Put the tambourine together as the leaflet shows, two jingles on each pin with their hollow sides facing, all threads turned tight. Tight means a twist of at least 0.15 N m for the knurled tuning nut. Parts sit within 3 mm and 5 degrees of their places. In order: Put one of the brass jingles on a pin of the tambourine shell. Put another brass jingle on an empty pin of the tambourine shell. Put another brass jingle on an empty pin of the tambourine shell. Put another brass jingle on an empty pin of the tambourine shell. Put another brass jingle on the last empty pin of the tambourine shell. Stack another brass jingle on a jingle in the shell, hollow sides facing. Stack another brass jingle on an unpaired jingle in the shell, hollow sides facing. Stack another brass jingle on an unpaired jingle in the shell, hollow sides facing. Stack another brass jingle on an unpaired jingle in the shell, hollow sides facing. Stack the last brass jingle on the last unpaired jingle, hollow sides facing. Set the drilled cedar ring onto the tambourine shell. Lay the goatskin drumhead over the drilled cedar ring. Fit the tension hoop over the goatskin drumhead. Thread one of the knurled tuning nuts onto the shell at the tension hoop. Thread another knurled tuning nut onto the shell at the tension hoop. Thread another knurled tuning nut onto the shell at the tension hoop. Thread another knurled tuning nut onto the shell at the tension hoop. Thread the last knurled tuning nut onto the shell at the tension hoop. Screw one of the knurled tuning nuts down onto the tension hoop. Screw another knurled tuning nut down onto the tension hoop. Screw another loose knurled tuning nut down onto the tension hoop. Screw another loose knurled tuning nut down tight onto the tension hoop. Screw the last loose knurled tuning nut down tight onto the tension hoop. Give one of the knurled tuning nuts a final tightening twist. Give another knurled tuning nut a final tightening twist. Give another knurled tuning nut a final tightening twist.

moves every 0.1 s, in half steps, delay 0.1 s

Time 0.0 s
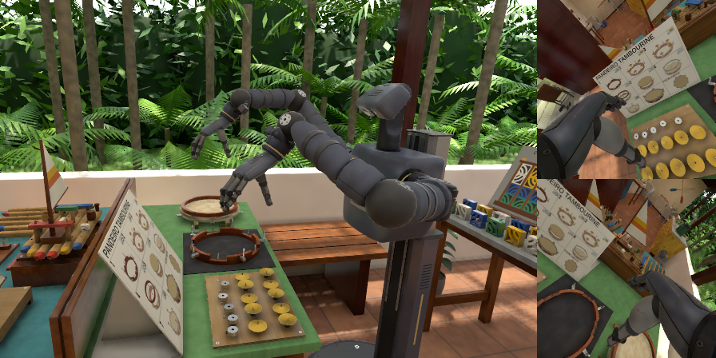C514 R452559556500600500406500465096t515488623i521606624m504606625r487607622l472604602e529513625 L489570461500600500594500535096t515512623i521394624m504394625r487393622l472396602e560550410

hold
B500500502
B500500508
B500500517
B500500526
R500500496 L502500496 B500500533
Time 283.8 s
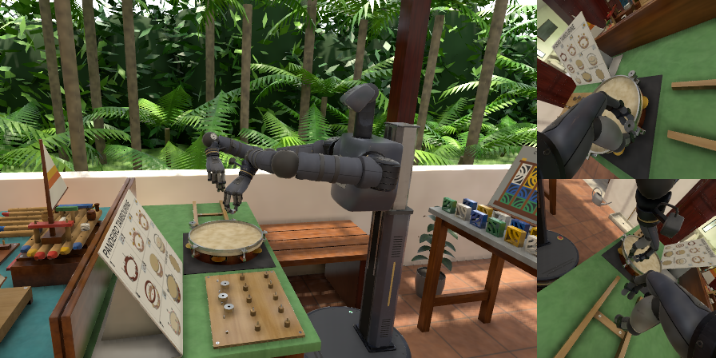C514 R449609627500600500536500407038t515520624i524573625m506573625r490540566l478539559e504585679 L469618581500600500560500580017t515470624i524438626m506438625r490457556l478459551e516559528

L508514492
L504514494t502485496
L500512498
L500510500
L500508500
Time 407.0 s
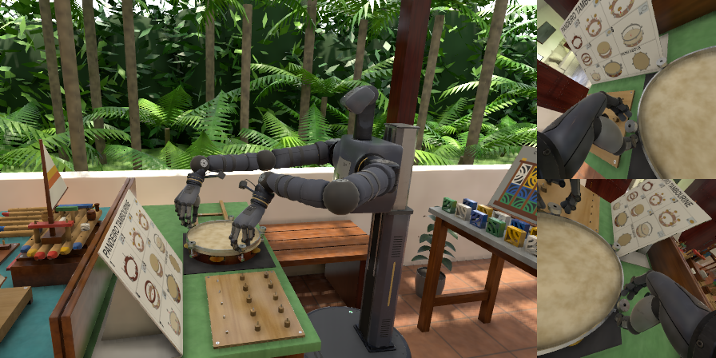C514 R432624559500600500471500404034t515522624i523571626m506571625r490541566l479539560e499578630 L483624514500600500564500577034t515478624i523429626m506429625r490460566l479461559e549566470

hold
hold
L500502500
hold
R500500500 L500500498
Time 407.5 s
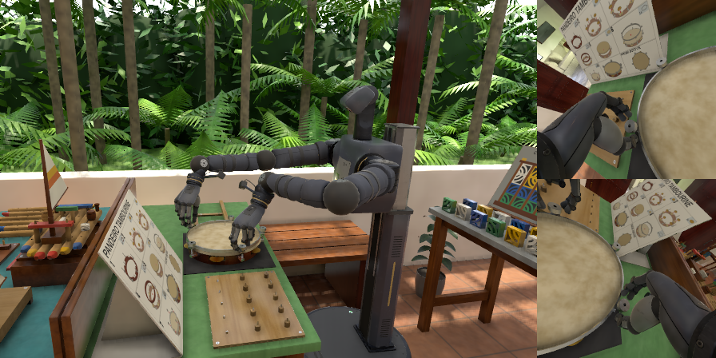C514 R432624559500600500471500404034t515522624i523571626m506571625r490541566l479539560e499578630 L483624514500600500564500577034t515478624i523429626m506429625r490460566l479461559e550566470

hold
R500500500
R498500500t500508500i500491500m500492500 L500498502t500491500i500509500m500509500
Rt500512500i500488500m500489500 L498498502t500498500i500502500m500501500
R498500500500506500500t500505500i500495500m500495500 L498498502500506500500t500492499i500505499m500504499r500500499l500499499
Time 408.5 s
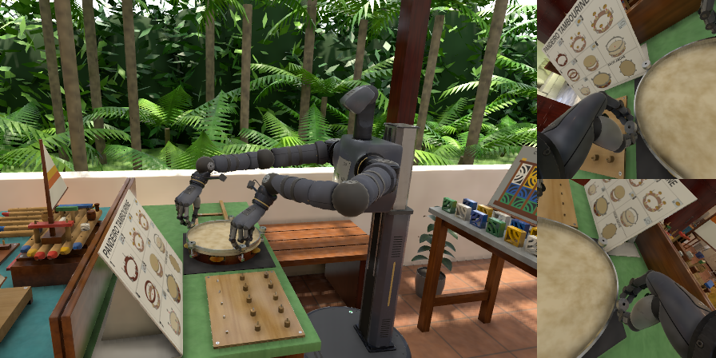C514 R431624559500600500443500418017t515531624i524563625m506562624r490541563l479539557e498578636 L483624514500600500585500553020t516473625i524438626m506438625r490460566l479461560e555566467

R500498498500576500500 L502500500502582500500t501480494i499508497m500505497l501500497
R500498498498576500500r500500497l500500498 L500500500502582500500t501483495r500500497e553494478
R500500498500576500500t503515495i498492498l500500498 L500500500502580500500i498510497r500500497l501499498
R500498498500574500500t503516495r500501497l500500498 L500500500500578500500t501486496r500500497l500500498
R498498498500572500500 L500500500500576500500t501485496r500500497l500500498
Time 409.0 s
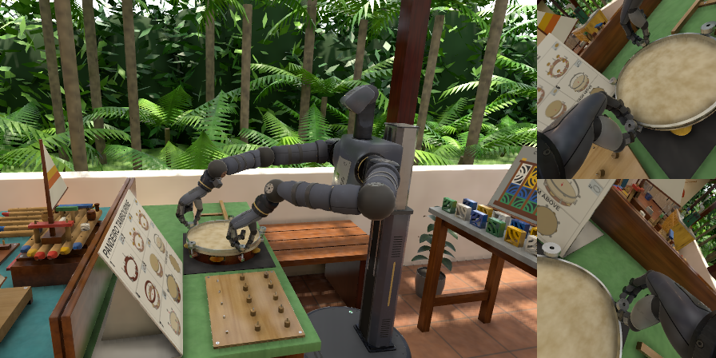C514 R432624559500600500403500474017t514531624i524563625m507562624r490540559l479539554e498575635 L483624514501600500598499481016t515469624i524437625m506439624r490460562l479460556e569565460

R498500500500570500500m499495498l500501498 L500500500500576502500r500500497l500500498e500498502
R500498500500562500500r499501498e519492435 L500500500500576502500l500499498
R500498502500552498500 L500500500500576500500r500499497l500499498
R498500502500542498500 L500500500500578498500
R500498502502526500500t504516495r500501499l500501499 L500500500500588500500l500499498e449514520
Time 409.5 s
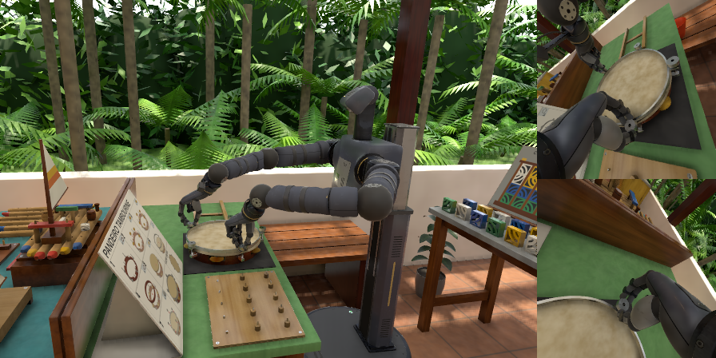C514 R431624558500600499406500533017t514531624i523563625m506562624r490542556l478541551e503573616 L483624514500600500556500417016t516469624i523437626m506438624r490459557l479459552e566567461

R500498502502510500500 L500500500500598500500i499511496r499499499
L500500500500604500500
L502500502500606498500e417506552
L502500502500606498500t500491498i499509498m500504499r500498499
L502500500498602500500t501491497i499508498
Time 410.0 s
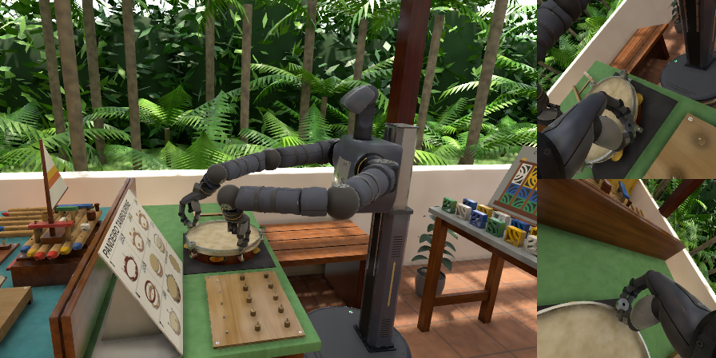C514 R431624558500600500407500537017t515530624i523563625m506561624r490543555l478542551e504573614 L483624514500600500474500403016t515469624i524437625m506438625r490458556l478458551e550569470

L502500500498586500500e443498553
L502500500500564500500t502490497
L502500498500536500500
Rt501516495 Lm500503499
Lt502488497
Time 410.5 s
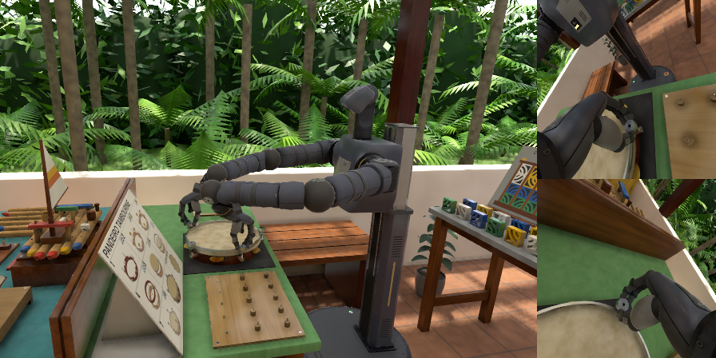C514 R431624558500600500407500537017t516530624i523563625m506561624r490543555l478542551e504573614 L483624514500600501424500435017t515470624i524438625m506438625r490457556l478458551e536569482

Lt502487496i498509497m500504498
Rt501513496i499494498m500497499 Lt502489497i499507498
R500500502500498500500t501505499i500498500m500499500 L502500500498498500500t501496499i500503499m500502499
R500500502500494500500t500499500i500501500m500501500 L502500500498494500500t500501500i500499500m500499500
R500500502500484500500t500498500i500502500m500502500 L502498498500482500500t500502500i500498500m500498500
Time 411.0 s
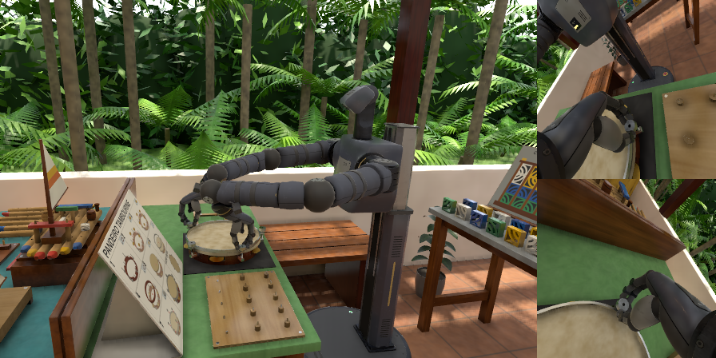C514 R431624558500600500407500536018t515530624i523563625m506562624r490543555l478542551e504573614 L483624514500600500424500434018t514470624i524437625m506438625r490457556l478458551e536569482

R500500500500470500500t500497500i500503500m500503500 L500500498500470500500t500503500i500497500m500496500
R500500500500450498500t500497500i500504500m500505500 L500500500500450500500t501504500i500496500m500496500e529498469
R502500500500432498500t500495500i500506500m500506501r500499502l500499501 L500500502500430500500t501505500i500493500m500492500r500501502l500501501
R502500500498424500500m500505501r500498506l501498505e479502575 L502498500500414500500m500494500r500502506l501502505
R502500500498422500500m500504501r500499505l500499504 L502498500500404500500r500502504l500501504e577494441
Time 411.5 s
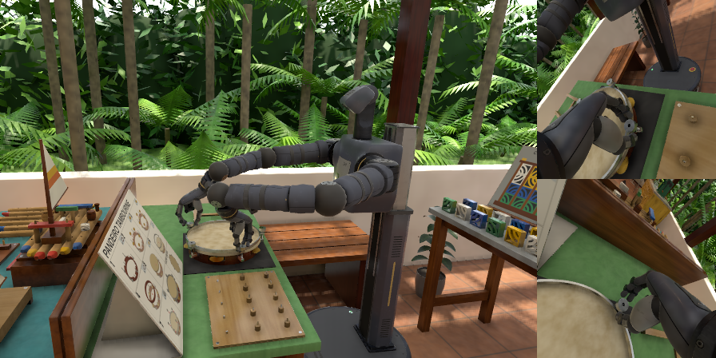C514 R431624558500600500400500493030t515524624i523569625m506568625r490542557l478541551e500574627 L483624514500600499461500408031t515476624i524430625m506430625r490458557l478459552e543569476

R502498500500422500500r500499507l501499506 L500498500500400502500r500503504l500501502
R500498500500424500500 L500498500502400502500r500502504l500500502
R500500500498428500500r500499504l501499504 L500500500502404502500
R500500500498430500500r500500502l500500502 L500498500500408502500
R500502502500438500500 L502498502500416502500r500499502l500500502e547472482
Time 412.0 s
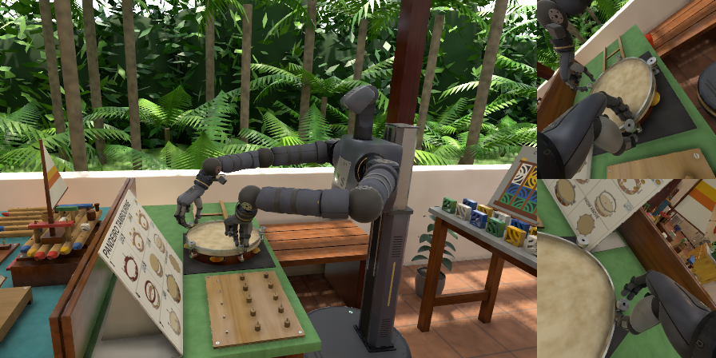C514 R431624558500600500433500425034t515523624i523571625m506571625r490540566l479539559e498578638 L483624514500600499556499417034t515477624i524428625m507428625r490461564l478460557e566567461

R500502500500450500500 L502498502502424500500
R500500500500460500500 L500498500502428500500
R500498500500474500500 L500500500500428500500l501500501
L500500500500428500500e498506500
L500498502500426500500
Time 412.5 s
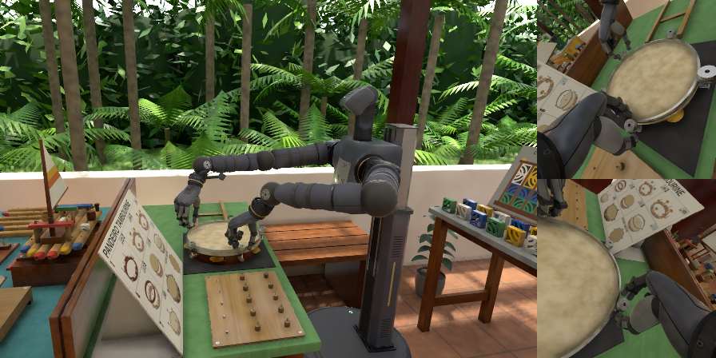C514 R431624558501600500459500409034t515523624i523571625m506571625r490540566l478539560e498579633 L483624514500600500594500466034t515477624i524428625m507428625r490460566l479460559e570563460

L500500500500416500500l500501501
L498500500500408500500
L498500500500402502500
L498500500498402500500
L498498502498416500500
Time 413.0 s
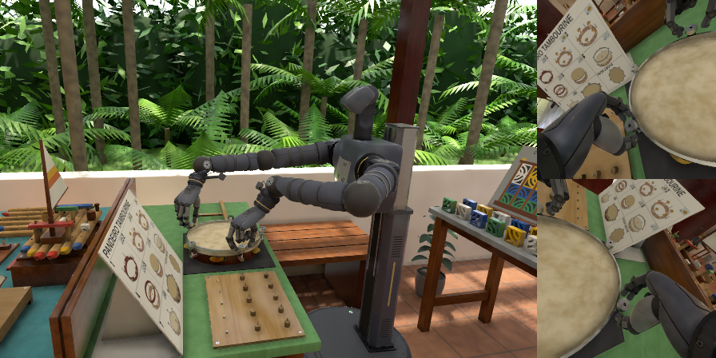C514 R431624558501600500459500409034t515523624i523571625m506571625r490540566l478539560e499578633 L483624514500600501589500546034t515477624i524428625m507428625r490460566l479461560e561565463

L500500502498436500500
L502500500500462498500
L502500500500486498500
hold
hold
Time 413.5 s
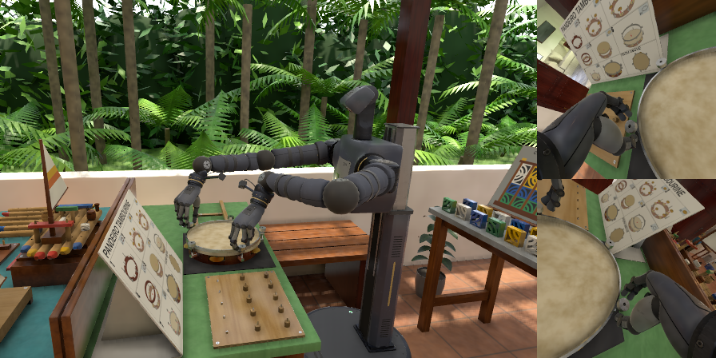C514 R431624558501600500459500409034t515523624i523571625m506571625r490540566l478539560e499578633 L483624514500600500564500577034t515477624i524428625m507428625r490460566l479461560e549566470

R498500500t500503500i500497500m501497500 Lt500498500i500504500m500503500
R498500498500502500500t500511500i500489500m501489500 L500500500500502500500t500489500i500512500m500511500
R498500496500510500500t500511500i500489500m500489500 L500500500500512500500m500511500
R500500498500524502500t500504499i500498499m500498499 L500500500500526500500t500494500m500505500
R500498500500544502500t501510497i499498498m500499498r500500497l500500498 L500500498500544500500t500500499i499502499e539492474
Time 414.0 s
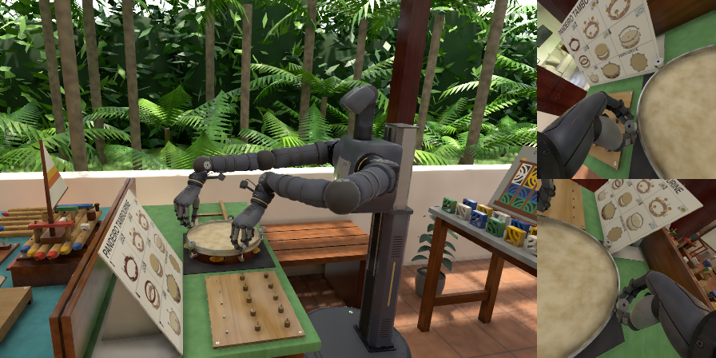C514 R431624558501600500454500411019t515528625i524562626m506562626r490540566l478539560e499578633 L483624514500600500569500573019t515471625i524438626m507437625r490460566l479461560e550566470

R500500500500562500500t502516495i499496498m500496497l501500497 L500500498500562500500t501493498i499505498m500502499r500500499l500500499
R500498498500572500500t502513496r500500497e496480510 L500500500500582500500t501486496i498507498m499505498r500500497l501500497
R500498498500578500500t503514496i499495499m499495498r500500497l501501497 L502500500502596500500t501483495i498509497m499507497
R500498498500574500500i499494499m499494498r500500497 L502500500502592500500r500500497l501499497e559496475
R500498498500566500500t503515496i499493498m499493498r500500497l500500498 L500500500500584500500t501484495i499511496m500507497r500500497l501499497
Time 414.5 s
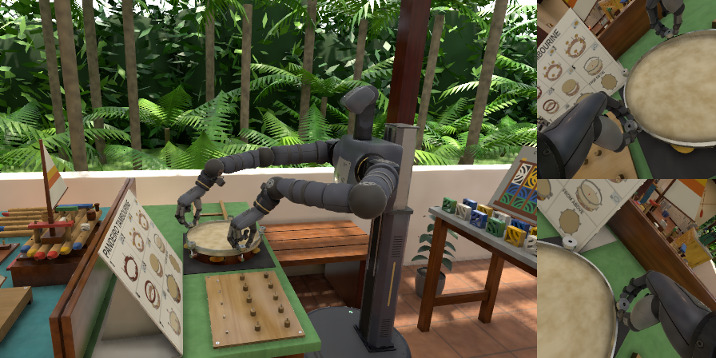C514 R431624558500600500411500454018t514530624i523563625m506563624r490540562l479540556e498576637 L483624514500600500599500511017t516469624i523437626m506439625r490460563l479461557e564565462

R498498500500562500500m500493498r500500497l500500498 L500500500500580500500r500500497
R498498500500560500500t503516495i499493498l500501498 L500500500502576500500i499511497r500500497l500500498
R500498500500558500500 L500498498502572500500r500499497l500500498
R500498500500552500500t503517495r500501498l500501498 L500498500500572502500
R500498500502546500500 L500500500500576500500t500485496r500499498l500499498
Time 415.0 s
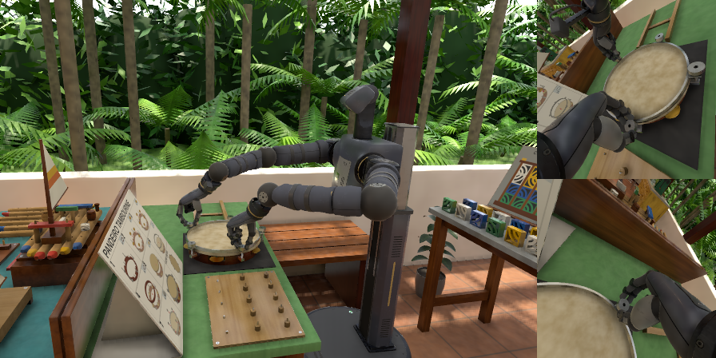C514 R431624558500600499400500508017t514530624i523562625m506562625r490540558l479541553e500573626 L483624514500600500582500443016t516469624i525438626m506439624r490459558l479460553e570565460

R500498500502542500500 L500500500500578500500
R498498500500528500500r499501499l500501499 L500500500500586500500e449504520
R500498502500512500500 L502500500500596500500t500484495m500506498r499499499l500499499
Rt503515496i499494498m500494498r500502499 L500500500500604500500e424504541
R500498502t503512497i499495499m500495499 L500500502500606500500
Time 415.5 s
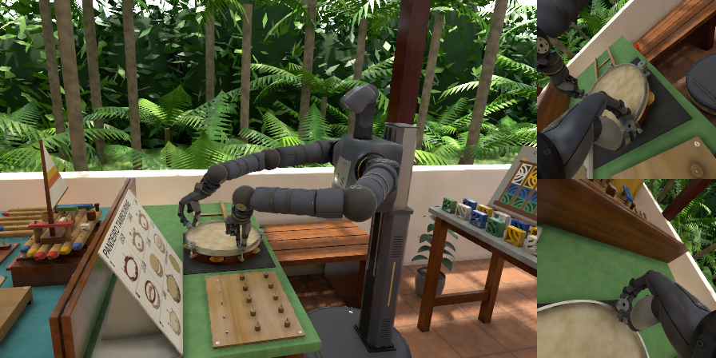C514 R431624558500600500406500533017t515530624i523562625m506562625r490542556l478542551e504573615 L483624514500600500505500400016t515469624i525438626m506439625r490458556l478459551e555568467

Rt502514496i499494498m500495498 L500498502498604500500r500498499
Rt502512497i499495499m500496498 L502500500498602500500e421500562
L502500500500588500500
Rt502513496 L502498502498568500500
Rt502515496i499494498m500495498 L500498502498540500500
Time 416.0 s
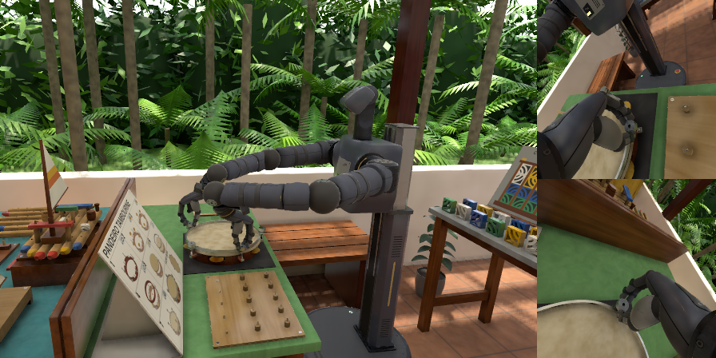C514 R431624558500600500406500533018t515530624i523562625m506562625r490543556l478542551e504573615 L483624514500600501432500426016t515470624i525438626m506439625r490457556l478458551e539569479

Rt502517495m499494498
Rt502512497i499496499m499496499
L502500500
Rt502510498 Lt500486496i498509497m500505498
R500500502500498500500t501504499i500498499m500498499 Lt500494499i499504499m500502499
R500500502500494500500t500499500i500500499m500501500e494492506 Lt500501500i500499500m500499500
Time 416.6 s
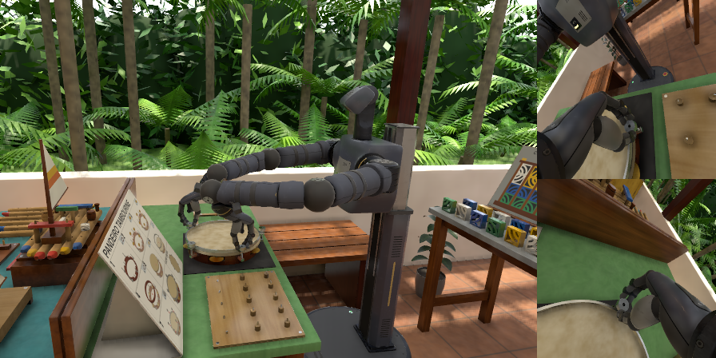C514 R431624558500600500406500533018t515530624i523563625m506563625r490543556l478542551e504573615 L483624514500600500424500435016t515470624i525438626m506439625r490457556l478458551e536569482

R500500500500484500500t500499500i500502500m500502500 Lt500502500i500498500m500498500
R500500500500474500500t500498500i500503500m500503500 L500498500t500502500i500497500m500497500
R500500502500454498500t500497500i500504501m500504500 L500484500t500503500i500496500m500496500
R500500502500434498500t500494500i500506500m500506500r500498504l500498503 L500466502t500509500i500490500m500490500r500502504l500501503
R502500502498426500500t500496500m500505500 L504464508500484500500t500507500r500501503
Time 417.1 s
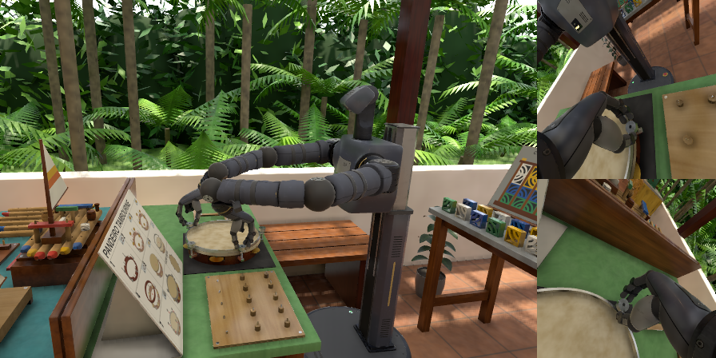C514 R431624558500600500400500505026t515526625i523567626m506567625r490543556l478542551e501573623 L483621514500600500424500434025t515474625i525434626m506434625r490457556l478458551e536569482

R502498500498426500500r500498507l501498506 L507474518500462500500t500504500i499495499r500502507l501502506
R500498498500426500500l500500504e492508544 L511486525500444500500r500501504e536488460
R500500498500426500500m501501500r500500504l500500502 L513494527500434500500r500500504l500500503e548492456
R500500500500426500500r500500502l500500502 L515498529502430500500r500500502l500500502e554496454
R500500502498426500500r500500502 L515500531502428500500r500500502l500500502e556496457
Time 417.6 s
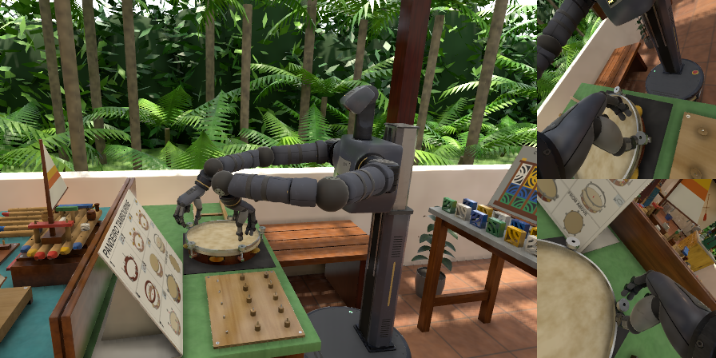C514 R431624558501600501425501434033t515523625i523571625m506571625r490541564l478540557e498576637 L486616520500600499466500406038t515480625i524427625m506427625r490459564l478460558e547566472

R500500502498432500500 L513498533502428500500e556498461
R500500500500442502500l501500501 L513498531502428500500r500501501e556496465
R500500500500462502500 L515500531500428502500r500501501e556488469
R502500500 L515500531500428502500e547484476
Rl500499501 L513498531500428500500r500500501e539482482
